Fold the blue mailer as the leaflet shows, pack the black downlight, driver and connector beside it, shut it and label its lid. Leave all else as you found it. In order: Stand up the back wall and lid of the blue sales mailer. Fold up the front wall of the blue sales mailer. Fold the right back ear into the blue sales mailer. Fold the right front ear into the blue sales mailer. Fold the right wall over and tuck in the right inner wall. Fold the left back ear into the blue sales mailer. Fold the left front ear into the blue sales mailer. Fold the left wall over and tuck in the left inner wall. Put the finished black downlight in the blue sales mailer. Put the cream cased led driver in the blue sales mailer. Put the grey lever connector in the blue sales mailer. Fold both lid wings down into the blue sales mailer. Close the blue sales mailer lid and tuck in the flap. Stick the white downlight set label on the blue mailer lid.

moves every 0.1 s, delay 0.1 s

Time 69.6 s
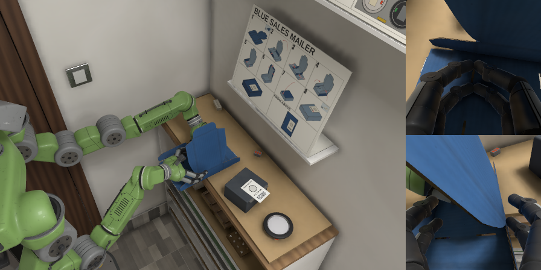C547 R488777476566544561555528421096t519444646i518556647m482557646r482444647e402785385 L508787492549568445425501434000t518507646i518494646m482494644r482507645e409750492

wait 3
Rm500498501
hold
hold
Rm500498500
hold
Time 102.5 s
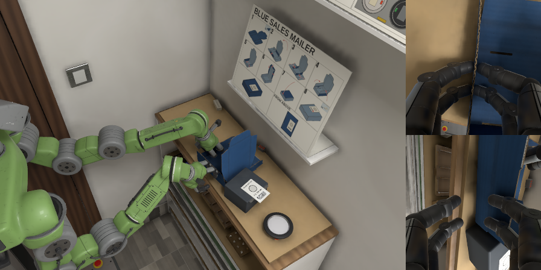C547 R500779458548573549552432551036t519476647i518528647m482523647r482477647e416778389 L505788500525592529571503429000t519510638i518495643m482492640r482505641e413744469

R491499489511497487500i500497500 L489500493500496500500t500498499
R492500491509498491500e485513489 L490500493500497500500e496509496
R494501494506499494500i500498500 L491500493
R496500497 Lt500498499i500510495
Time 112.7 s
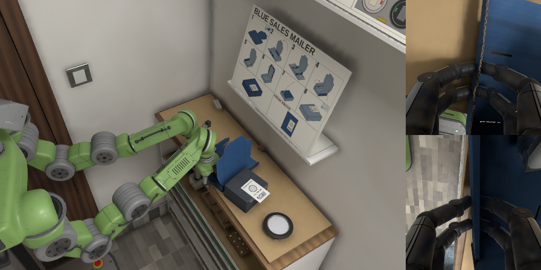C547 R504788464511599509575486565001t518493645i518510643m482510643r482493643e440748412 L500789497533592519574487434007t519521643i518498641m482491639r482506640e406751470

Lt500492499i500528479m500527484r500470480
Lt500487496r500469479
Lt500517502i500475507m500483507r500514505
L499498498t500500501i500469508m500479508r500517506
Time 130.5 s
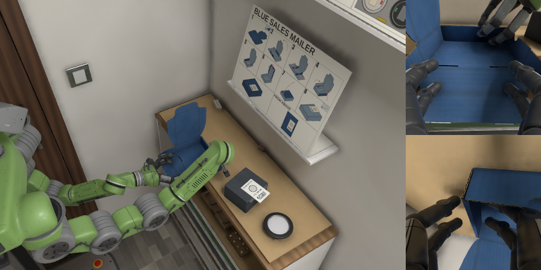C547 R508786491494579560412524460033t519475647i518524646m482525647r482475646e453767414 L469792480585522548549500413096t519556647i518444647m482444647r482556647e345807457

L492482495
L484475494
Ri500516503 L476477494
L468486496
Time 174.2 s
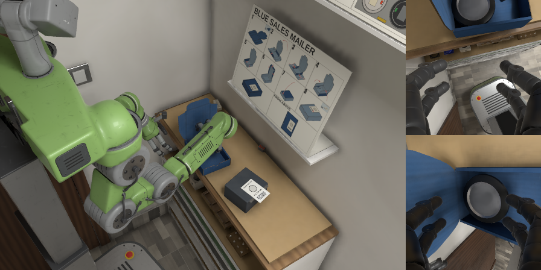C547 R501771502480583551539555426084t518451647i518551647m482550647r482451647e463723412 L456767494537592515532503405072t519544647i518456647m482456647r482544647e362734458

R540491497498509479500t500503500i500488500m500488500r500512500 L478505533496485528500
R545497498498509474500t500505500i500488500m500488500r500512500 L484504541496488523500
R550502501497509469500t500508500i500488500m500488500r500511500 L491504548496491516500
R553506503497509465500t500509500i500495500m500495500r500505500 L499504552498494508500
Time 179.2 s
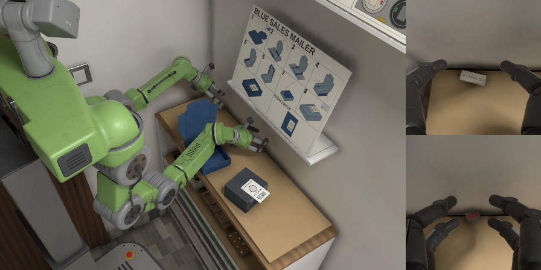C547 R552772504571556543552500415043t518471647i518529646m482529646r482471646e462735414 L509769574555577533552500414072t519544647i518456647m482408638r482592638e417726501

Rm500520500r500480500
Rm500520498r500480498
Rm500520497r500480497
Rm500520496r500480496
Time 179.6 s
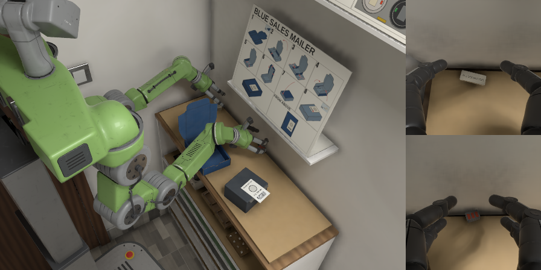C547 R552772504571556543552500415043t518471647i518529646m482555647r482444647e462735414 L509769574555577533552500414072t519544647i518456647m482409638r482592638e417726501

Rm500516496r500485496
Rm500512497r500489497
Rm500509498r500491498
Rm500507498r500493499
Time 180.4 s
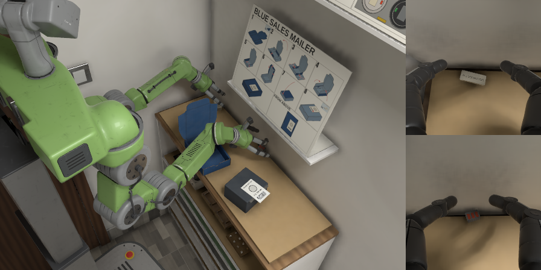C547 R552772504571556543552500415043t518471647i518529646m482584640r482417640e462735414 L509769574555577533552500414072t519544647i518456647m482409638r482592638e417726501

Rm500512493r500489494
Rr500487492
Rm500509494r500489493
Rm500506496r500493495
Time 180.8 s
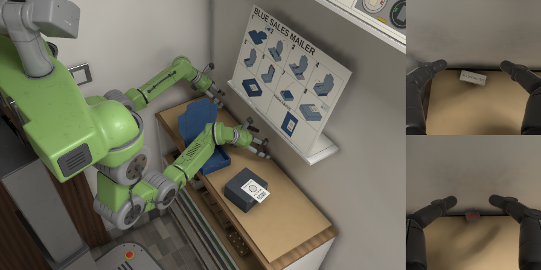C547 R552772504571556543552500415043t518471647i518529646m482594634r482405634e462735414 L509769574555577533552500414072t519544647i518456647m482409638r482592638e417726501

Rm500505497r500495497
Rm500504498r500496497
Rt500501499m500504497r500496497
Rt500502499m500504497r500496497
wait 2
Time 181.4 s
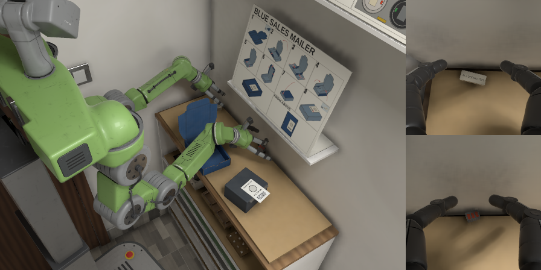C547 R552772504571556543552500415041t518472646i518529646m482603628r482397628e462735414 L509769574555577533552500414072t519544647i518456647m482409638r482592638e417726501

R500507499496496505500t500502499 L497512498498506506500m500500499
R500514499491491511500 L495525498495512511500
R500518499489489514500t500502499 L495531499494513513500
R500518500490489514500t500502499 L496529500495510511500m500499500
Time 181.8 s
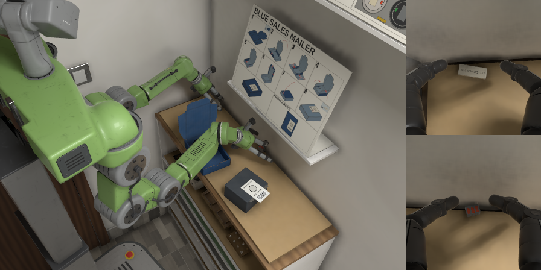C547 R552777503560568543560498420039t518474645i518529646m482604628r482396628e466732416 L507777573549584522541501409072t519544647i518456647m482409637r482592638e421722505

R500518500491491513500t500502499 L497526500496508510500m500501501
R501517499492492512500t500502499 L498524500497506508500m500500501
R501517499492493510500 L501520500498504506500
R502516500494495508500 L502517500498502504500
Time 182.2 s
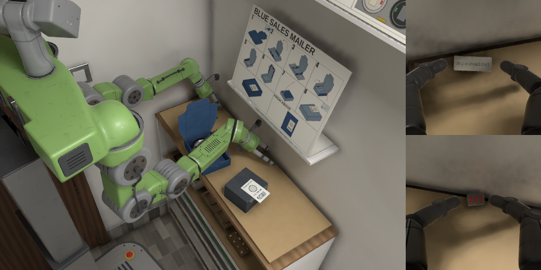C547 R552784504544580541568499427037t518476644i518529646m482604628r482396628e471729420 L507787574541590514533500405072t519544647i518456647m482408638r482592638e426717510

R502517501495497506500 L502508500499500502500m500499499
R503515501497499504500 Lm500498498
R502509500
Lm500501500
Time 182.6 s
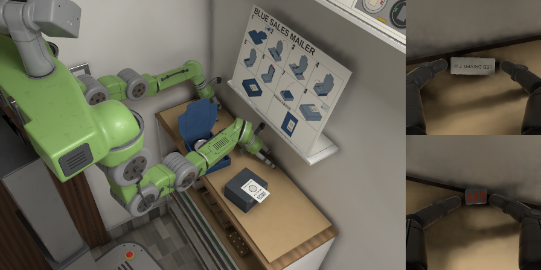C547 R553791504536586537571500430037t518476644i518529646m482604628r482396628e477727425 L508791574539591513532500405072t519544647i518456647m482407637r482592638e430712514

hold
hold
hold
hold
R501501500499499501500
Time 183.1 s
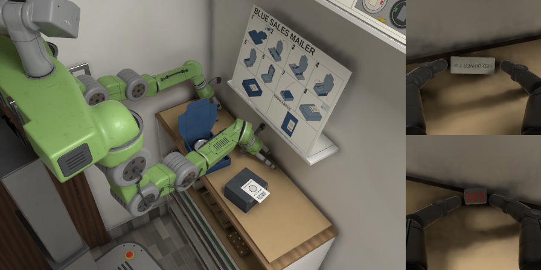C547 R553792504537585537571500430037t518476644i518529646m482604628r482396628e477727425 L508791574539591513532500405072t519544647i518456647m482409637r482592638e430712514

R502502500498499502500
R502500500498499502500
R500500499
hold
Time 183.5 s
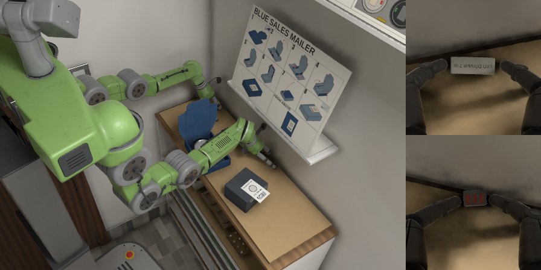C547 R554792505534587535572500431037t518476644i518529646m482604628r482396628e479725427 L508791574539591513532500405072t519544647i518456647m482409637r482592638e430713514

hold
Ri500497501
Rr500501501
hold
Ri500497501
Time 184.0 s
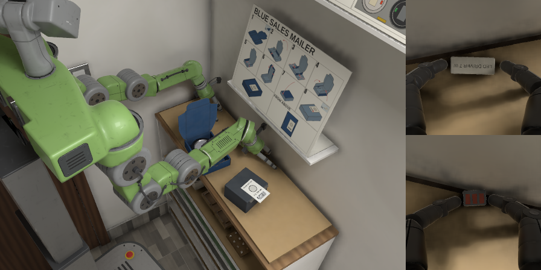C547 R554792505534587535572500431035t518476644i518527647m482604628r482396628e479725427 L508791574539591513532500405072t519544647i518456647m482409637r482592638e430713514

Rr500501501
Ri500497501
Ri500496500r500502502
Ri500496500
Ri500496500
Ri500496500r500501501
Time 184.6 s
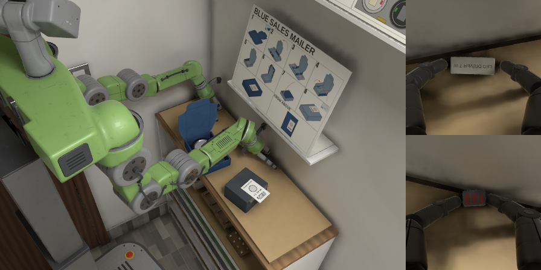C547 R554792504534587535572500431032t518476644i518524649m482604628r482397629e479725427 L508791574539591513532500405072t519544647i518456647m482409637r482592638e430713514

hold
Rr500500499
Rr500498498 Li500506500
Rt500499500
Rr500499499 Li500506500
Rr500501501 Li500505500
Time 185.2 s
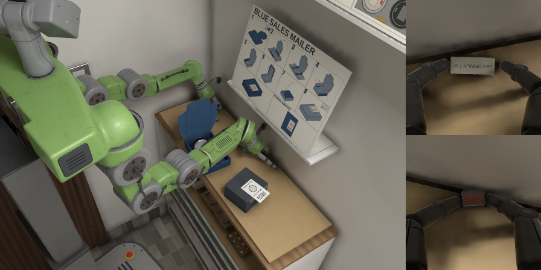C547 R554792504534587535572500431032t518476644i518523649m482604628r482395627e479725427 L508791574539591513532500405067t519544647i518461647m482409637r482592638e430712514

Li500505500
Li500505500
Li500505500
Li500505500
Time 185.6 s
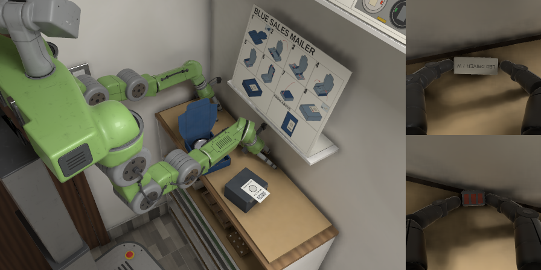C547 R554792504534587535572500431032t518476644i518524649m482604628r482396628e479725427 L508791574539591513532500405061t519544647i518467647m482409637r482592638e430712514

Li500504500
Li500504500
Li500504500
Li500504500
Li500505500
hold
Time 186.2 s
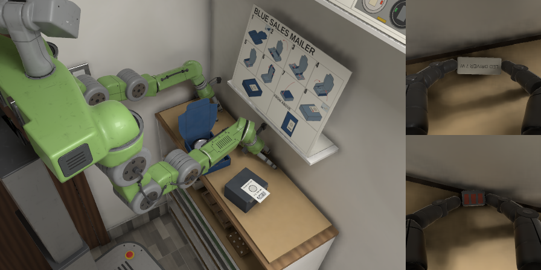C547 R554792504534587535572500431032t518476644i518524649m482604628r482396628e479725427 L508791574539591513532500405058t519545647i518471647m482409637r482592638e430712514

Li500506499
Li500506499
L498499498i500506499
Li500506499
hold
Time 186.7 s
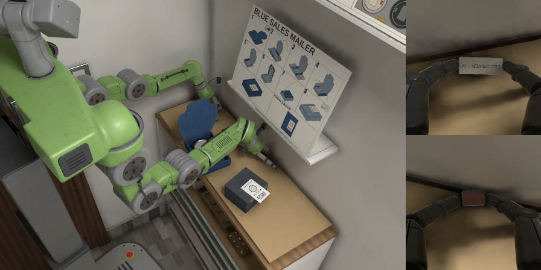C547 R554792504534587535572500431032t518476644i518524649m482604628r482396628e479725427 L508791574539591513532500405057t519546647i518473647m482409637r482592638e429713514

hold
Rt500505501i500497499
Ri500493498
Rt500506500
Rt500507499
Rt500509497
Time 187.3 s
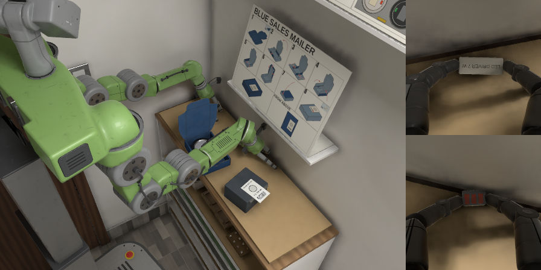C547 R554792504534587535572500431028t518480645i518523649m482604628r482396628e479725427 L508791574539591513532500405057t519546647i518474647m482409637r482592638e429713514

Rt501509497
Rt501509497
Rt501509497
Rt500509497
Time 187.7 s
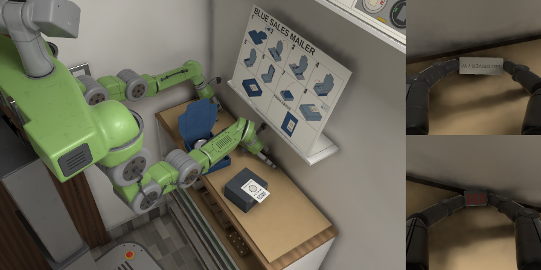C547 R554792505534587535572500431025t519484644i518525649m482604628r482396628e479725427 L508791574539591513532500405057t519547647i518474647m482409637r482592638e429713514

Rt499509497
Rt498509497
hold
Lt500499499i500504500
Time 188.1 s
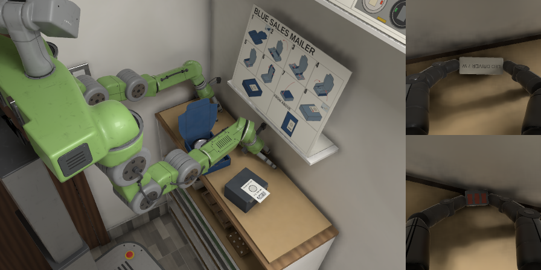C547 R554792505534587535572500431025t518485644i518526649m482604628r482396628e479725427 L508791574539591513532500405057t519547647i518474647m482409637r482592638e429713514

Lt500492500
hold
hold
L498499499i500506499
L498499499
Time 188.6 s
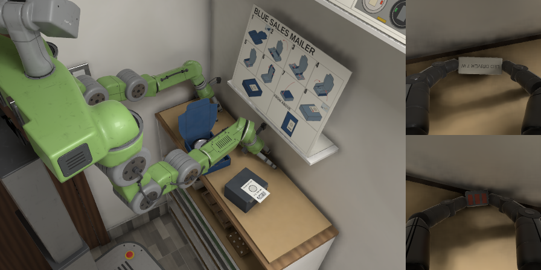C547 R554792505534587535572500431025t517485644i518526649m482604628r482396628e479725427 L508791574539591513532500405056t519545647i518473648m482409637r482592638e429713514

Li500507499
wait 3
R493493493 L492490493500500501500
R486484487501500499500 L483481486500499502500
R479478479501499499500t502502500 L473477479500498503500
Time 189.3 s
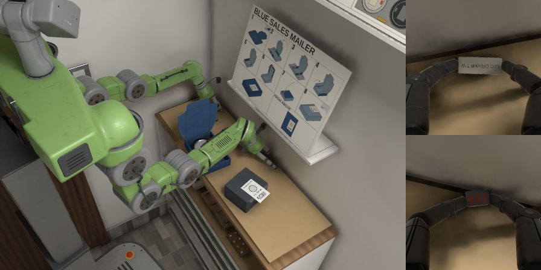C547 R553791504534587536572500431025t517486644i518528650m482604628r482396628e478725426 L507790573538592513532500405056t519544647i518472648m482409637r482592638e428714513

R478473476502497498500t502504499 L466477473499498504500
R480472473502496499500t502507497 L460480470498498506500
R484472472502495499500t502509497 L458484469498498508500e476515477
R487472470501493500500t501509497e484503477 L456488469498497509500
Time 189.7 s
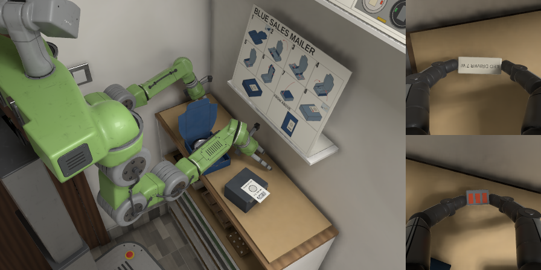C547 R545780493535585539575500434025t519486644i518527649m482604628r482396628e467727413 L492780562532594513535501406056t519544647i518472648m482409637r482592638e415724499

R490473467500490500500t499509497 L454491468497497510500
R493475465500487500500t497508497 L451492466497498511500
R496476463500485500500 L450492464497499512500
R498479460499484501500 L451492463498499513500
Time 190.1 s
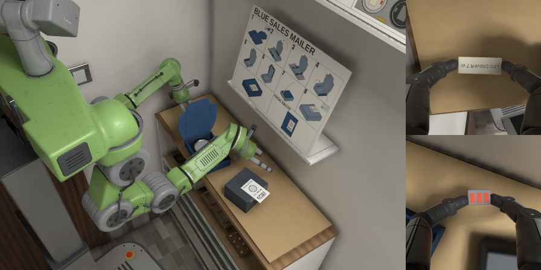C547 R541772482530585543582500443025t519488644i518528650m482604628r482396628e462728406 L475777550521597512538503407056t519544647i518472648m482409637r482592638e406727490

R500483459499482501500 L452494462498500513500
R502488458499480501500 L456495460498501512500
R504491458498479501500 L460496458498502510500
R504493457498479501500 L465497454498503509500e472500473
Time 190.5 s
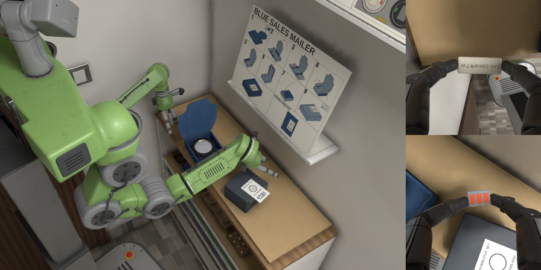C547 R541765465518585549594500465025t517488644i518529650m482604628r482396628e462726401 L456774534505599510537507408056t519544647i518472648m482409637r482592638e395727479

R504493459499480500500 L469498450498505507500
R502495473499487500500 L479499447497507504500
R500497489499494500500 L489500445497509502500
L499500444496511500500e480500488
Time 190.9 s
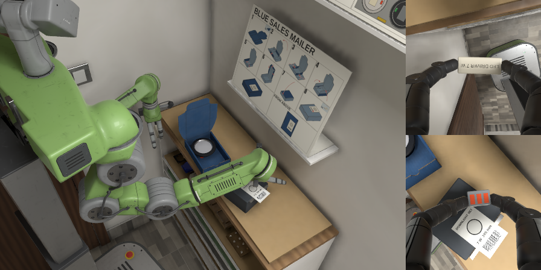C547 R542763450505586550600500490025t517488644i518529650m482604628r482396628e466723398 L444773514498600509530509405056t519544647i518472648m482409637r482592638e383727467

L507500444496513499500e486503493
L516501448496516498500e495503498
Re500499500 L525500452495520497500e504503502
L533500458495523496500e515501504
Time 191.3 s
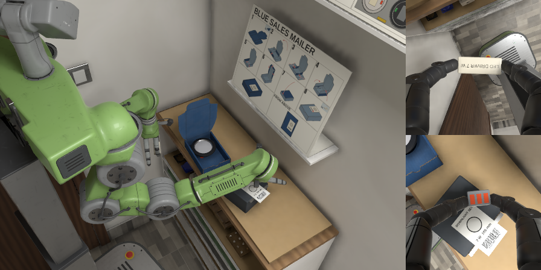C547 R542763450504587550600500492025t517488644i518529650m482604628r482396628e467723399 L448773490501600505509505401056t519544647i518472648m482409637r482592638e377728464

L538499464496526496500
L543499473496528496500
L546499481496531496500
L549498491497533496500
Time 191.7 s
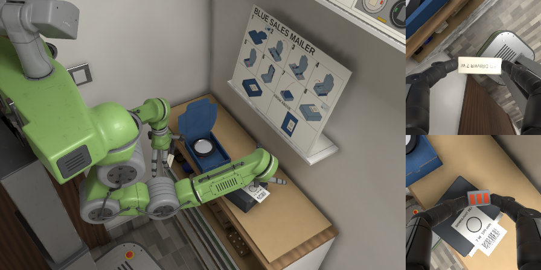C547 R542763450504587550600500491025t517488644i518529650m482604628r482396628e467723399 L462773478505600499478501403056t519544647i518472648m482409637r482592638e385728465

L550498500498533496500
L550499507498533496500
L549501511498532497500
L547503515498529497500
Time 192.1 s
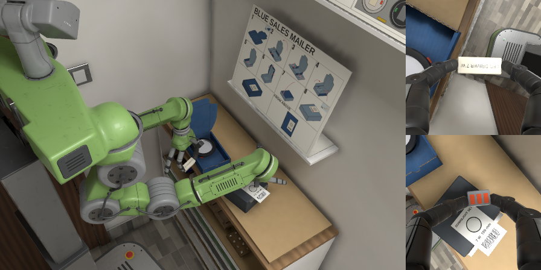C547 R542763450504587550600500491025t517488644i518529650m482604628r482396628e466723398 L483773477507600493437499423056t519544647i518472648m482409637r482592638e404728469

L545504519498525497500
L542507521499519497500
L536509520500512498500
L521506514500506498500
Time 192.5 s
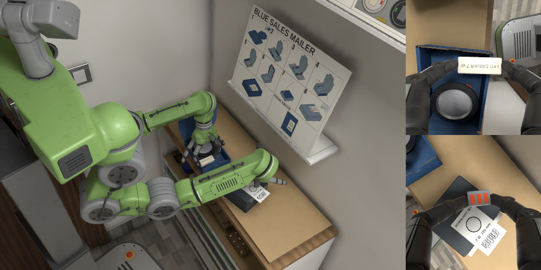C547 R542763450504587550600500491025t517488644i518529650m482604628r482396628e466723398 L501776484505599488414498450056t519544647i518472648m482409637r482592638e423724475

L507501506
hold
hold
hold
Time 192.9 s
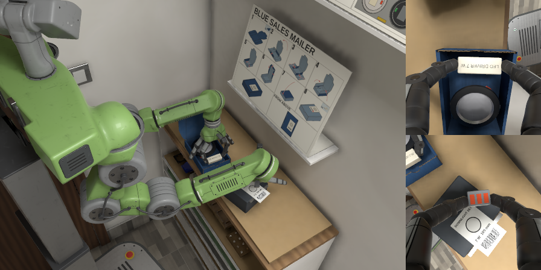C547 R542763450504587550600500491025t517488644i518529650m482604628r482396628e466723398 L507778488506599487411499454056t519544647i518472648m482409637r482592638e428723477

hold
L501501501
R499500501
L499500501
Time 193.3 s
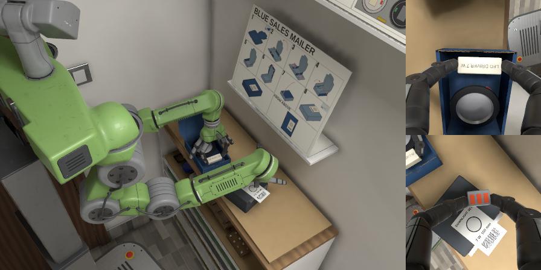C547 R542763450504587550600500491025t517488644i518529650m482604628r482396628e466723398 L507778488506599488411500454056t519544647i518472648m482409637r482592638e429723477

hold
hold
hold
L498509500
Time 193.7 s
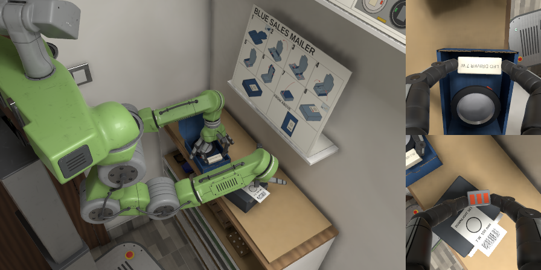C547 R542763450504587550600500491025t517488644i518529650m482604628r482396628e466723398 L507778488506599488411500454056t519544647i518472648m482409637r482592638e429723477

L498518500
L498521500
R499499500 L498516500
L498509500
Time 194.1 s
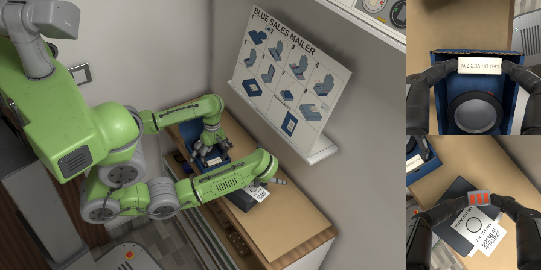C547 R542763450504587550600500491025t517488644i518529650m482604628r482396628e466723398 L507784488506599488411499454056t519544647i518472648m482409637r482592638e428725477

hold
hold
hold
hold
hold
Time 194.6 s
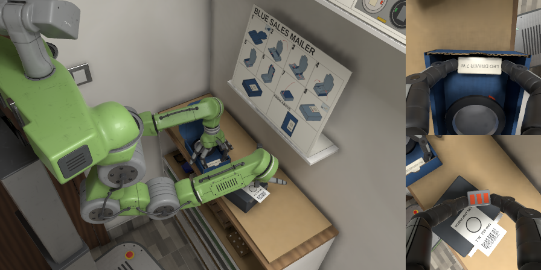C547 R543763450504587550600500491025t517488644i518529650m482604628r482396628e466723398 L507786488506599488411500454056t519544647i518472648m482409637r482592638e428726477

hold
L498499500
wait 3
Lt499504498i500495500
hold
Lt499504498i500495500
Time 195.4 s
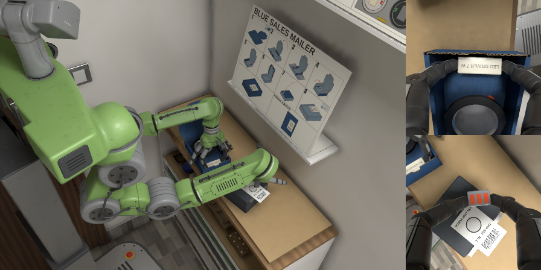C547 R543763450504587550600500491025t517488644i518529650m482604628r482396628e466723398 L507786488506599488411500454061t518547646i518469648m482409637r482592638e428726477

Lt500501499
Lt500499499i500497499
Lt501498499
Lt501497500
Lt501496500
Lt500499500i500500501
Lt500501500i500502501
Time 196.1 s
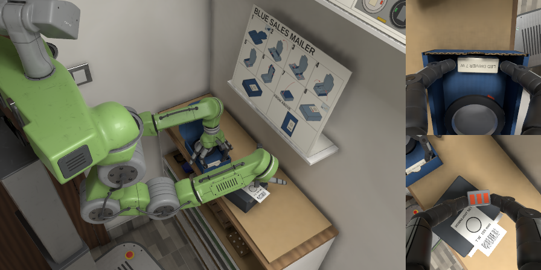C547 R543763450504587550600500491025t517488644i518529650m482604628r482396628e466723398 L507786488506599488411500454060t519543644i518467648m482409637r482592638e428726477

Li500503501
Lt500502501
L498497500i500500499
Re501499500 L496484498i500498499e499500499
L493472496501502500500
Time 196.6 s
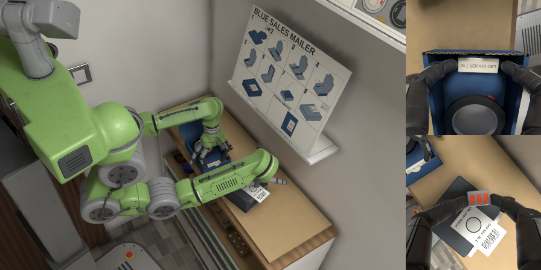C547 R543763450504587550600500491025t517488644i518529650m482604628r482396628e466723398 L507786488506599488411500454060t519546645i518470648m482409637r482592638e428726477

L486467493502508499500i500498499
L479470490503515498500
L473475487503521497500
R498499501 L469478487504527496500
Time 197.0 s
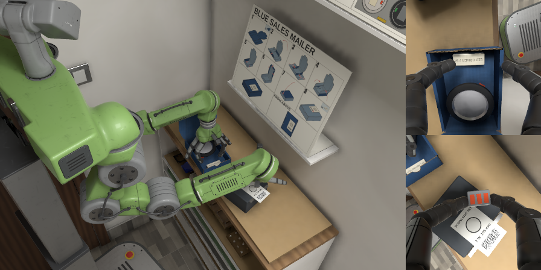C547 R543763450504587550600500492025t517488644i518529650m482604628r482396628e466723398 L501773485507599490406504467062t519546645i518467647m482409637r482592638e421726474

R495500504500499500500 L465483490505532496500
R492500507499497500500 L461487493506537495500
R488501511499494500500 L459490497507539495500
R484501515499492500500 L458491501506540494500
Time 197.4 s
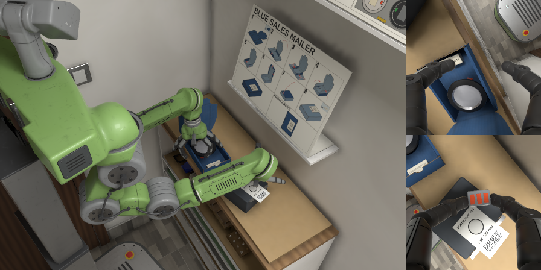C547 R541763451503587549600500493025t517488644i518529650m482604628r482396628e466723399 L489767481511599493401511506063t519546645i518467647m482409637r482592638e410729471

R479503521498490500500 L458491509506540495500
R475504525498488499500 L458491517505541495500
R472505528498486499500 L461491526505541495500e470500499
R471507529498486500500e498499504 L464492532505541494500e472493499
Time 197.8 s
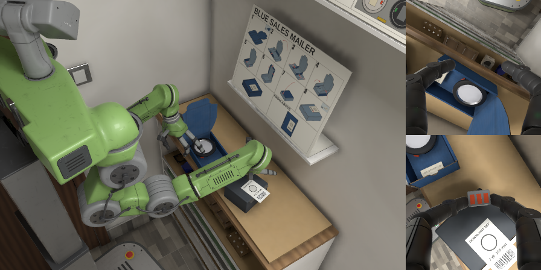C547 R532765460496588547600500510025t517488644i518529650m482604628r482396628e464723401 L471763485517598494426517565063t519546645i518467647m482409637r482592638e392734469

R471508529498486500500e499503509 L470492537504540493500
R471511528497487500500 L476493541504540493500
R472512527497487499500 L485491544504540492500
R474513526498488499500 L493488544503539491500
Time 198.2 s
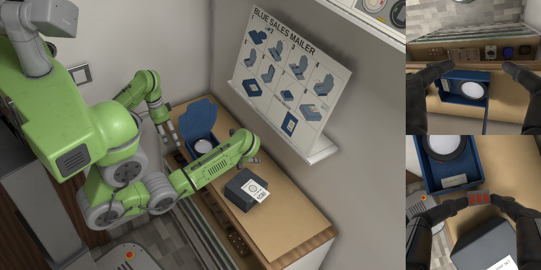C547 R520769472488590541596500529025t517488644i518529650m482604628r482396628e464724405 L460759501523597488476517595063t519546645i518467647m482409637r482592638e388733471

R475515525498489499500 L502488541502538490500
R477517523498490500500 L511488537502538488500
R480518520499492500500 L520488531501537486500
R484519516499494500500 L527489526499536484500
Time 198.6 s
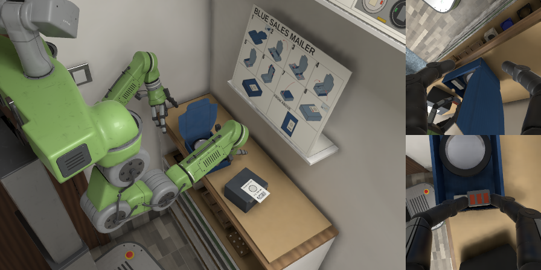C547 R510776482483592536590500543025t517488644i518529650m482604628r482396628e463726408 L462755517528593476532515594063t519546645i518467647m482409637r482592638e397729484

R490513510 L534490519497536483500
R496505503 L540492513495534482500
L545495505491532482500
L545498500489529483500
